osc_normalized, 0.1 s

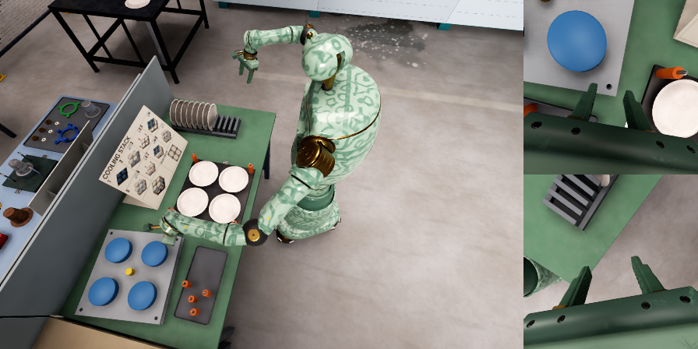R 473 -357 218, 24 12 -96, 76 -64 11, 63. L 579 515 109, 34 3 -94, 8 -100 0, 42. Base. Camera 132 706 1127, 12 -47 -87, -98 -21 -2

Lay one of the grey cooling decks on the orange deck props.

[0.000, 0.000, 0.000, 0.000, 0.000, 0.000, -0.15, 0.000, 0.000, 0.000, 0.000, 0.000, 0.000, 0.24, -0.010, 0.050, -0.011]
